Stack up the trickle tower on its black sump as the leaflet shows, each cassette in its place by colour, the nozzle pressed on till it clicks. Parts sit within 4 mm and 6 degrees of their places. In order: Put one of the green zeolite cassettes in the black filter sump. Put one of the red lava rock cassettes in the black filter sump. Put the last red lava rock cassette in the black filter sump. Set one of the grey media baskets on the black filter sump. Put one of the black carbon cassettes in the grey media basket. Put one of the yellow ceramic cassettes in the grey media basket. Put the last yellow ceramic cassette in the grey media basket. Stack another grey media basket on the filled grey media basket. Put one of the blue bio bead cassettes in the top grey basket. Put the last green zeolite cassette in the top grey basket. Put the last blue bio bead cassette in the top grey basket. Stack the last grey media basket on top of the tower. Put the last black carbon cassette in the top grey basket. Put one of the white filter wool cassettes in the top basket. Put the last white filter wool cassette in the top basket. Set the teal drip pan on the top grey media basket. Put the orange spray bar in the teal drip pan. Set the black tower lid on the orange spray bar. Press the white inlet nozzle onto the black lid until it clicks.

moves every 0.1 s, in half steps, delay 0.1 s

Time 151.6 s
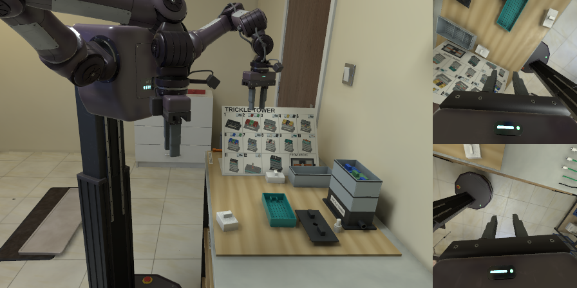C520 R479565414499600500538500408034e409485393 L540565528501600500412501452034e518487599

L555550515491468493540
L570562516488460492540
L576568519488456488540
L579570521489454486540e512550512
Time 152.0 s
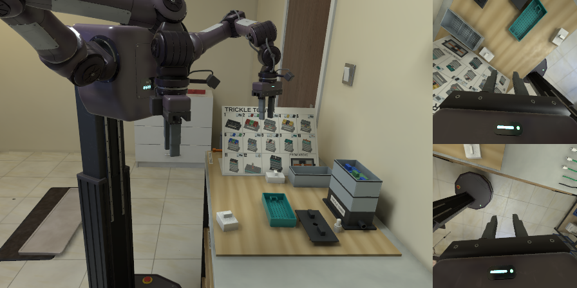C520 R479564414499600500538500408034e409485393 L551576531505600494426500433041e520495603

L581572523489452486540e515558507
L583572522489452484534e515560506
L583570522491452483500e516556499
L581570525493452483500e519550491
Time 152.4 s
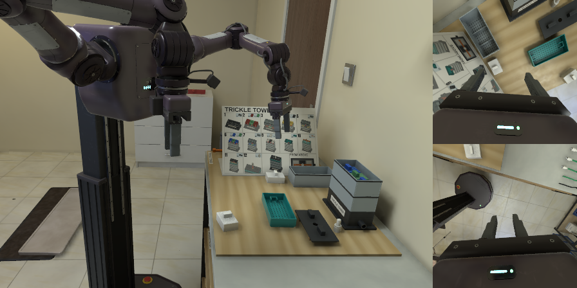C520 R479564414499600500538500408034e409485393 L570592536518598491454500411099e522507605

L581572525495452483500
L579570523497454482500
L564562517497460484500e525532469
L549552512498468486500
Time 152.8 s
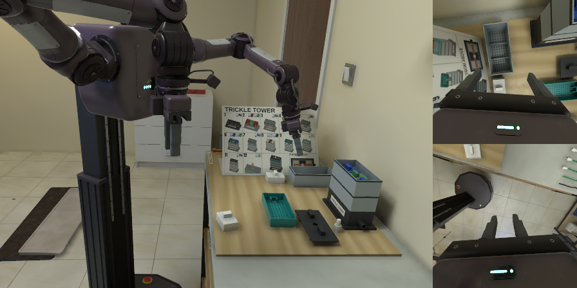C520 R479564415499600500538500408034e409485393 L588608542532595497489500401104e527515601

L530538509500482490500
L513524504499492494500
L502512500
hold
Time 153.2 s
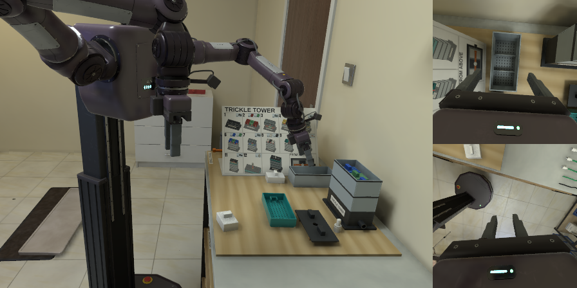C520 R479564414499600500538500408034e409485393 L596618544539592502506500400104e530520597

hold
hold
hold
L500498500
L500498502
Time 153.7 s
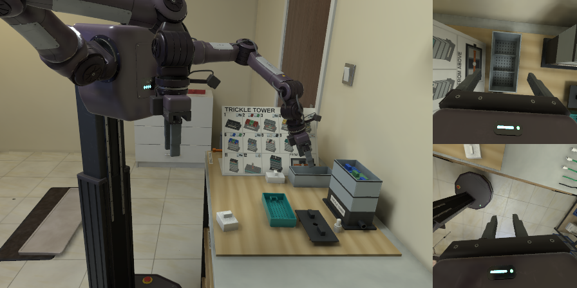C520 R479564414499600500538500408034e409485393 L596619544539592502506500400104e530520597

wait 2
L498498500
hold
L498502500
L496516499502500500500
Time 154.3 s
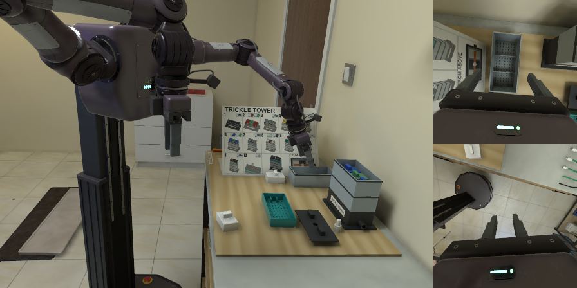C520 R479564414499600500538500408034e409485393 L597619544539592502506499400104e530520597

L494530499
L494540501e506524489
L496542501
L496542501
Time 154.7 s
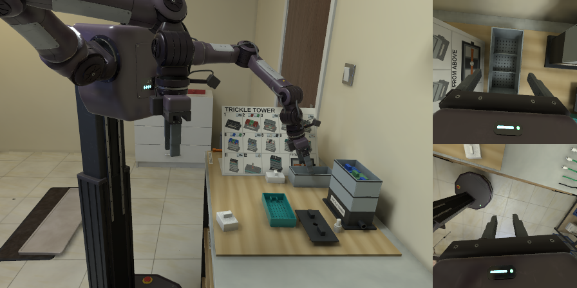C520 R479565414499600500538500408034e409485393 L596625544539592503506500400104e531523595

L498538500
L498528500
L498516500
L498506500
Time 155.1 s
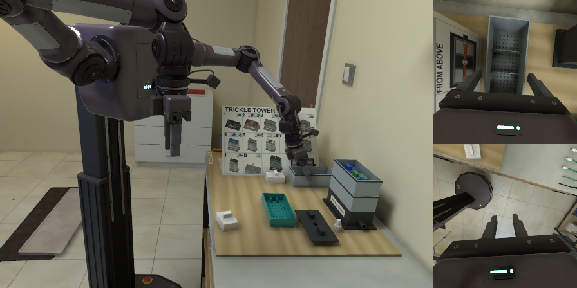C520 R479564414499600500538500408034e409485393 L596634544539592503506500400104e532527593

hold
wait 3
L498498500500500500460
L498498500500500500460
L496498501500500500460
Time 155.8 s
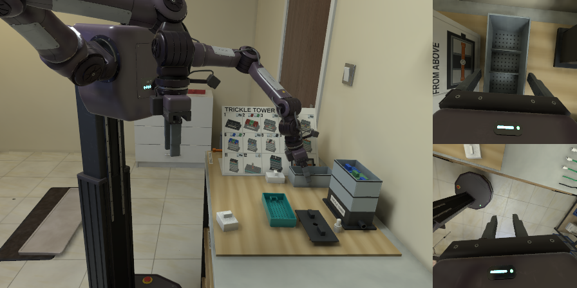C520 R479564414499600500538500408034e409485393 L596635544539592503506500400104e533527593

hold
L498498500500500500460
L498498500500500500460
L498498500500500500490
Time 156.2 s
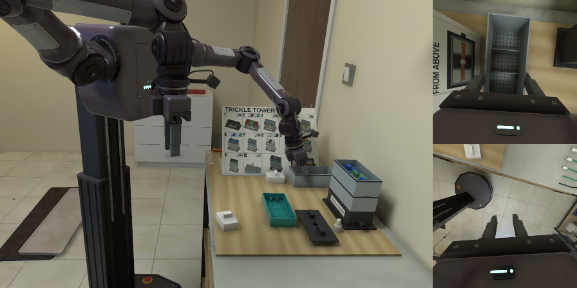C520 R479564414499600500538500408034e409485393 L596635544539592503506500400081e533527593

L498498500500500500490
L498486500500500500490
L498464500
L498434500
L496408501
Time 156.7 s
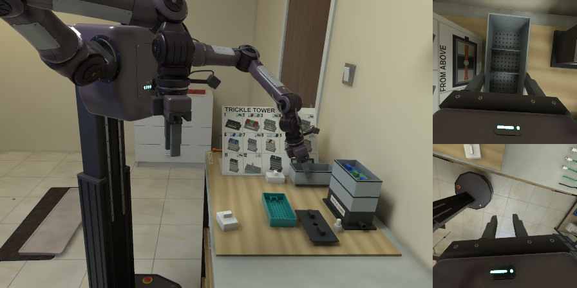C520 R479564414499600500538500408034e409485393 L596629544539592503506500400081e532526594

L498390500e487462516
L498382498e488458514
L498380498
L499384494
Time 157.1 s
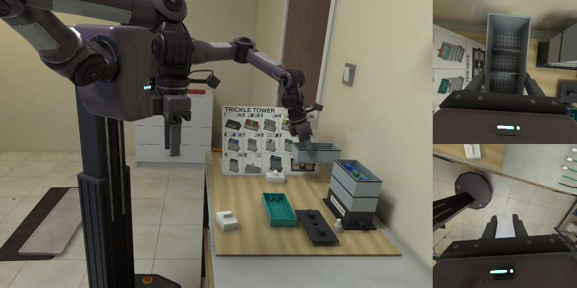C520 R479564414499600500538500408034e409485393 L596605544539592502506500400081e529519600

L502398486500506500500
L504422475500520500500
L506444464500532500500
L507462460500540500500
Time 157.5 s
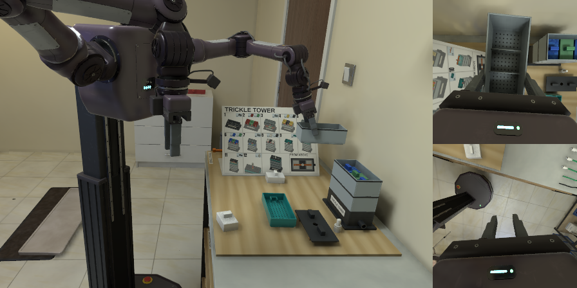C520 R479564414499600500538500408034e409485393 L597586540538592498495500400081e527514601

L509474456500544498500e507484485
L508484452500544498500e511486480
L509490446500548498500
L508498440500554500500
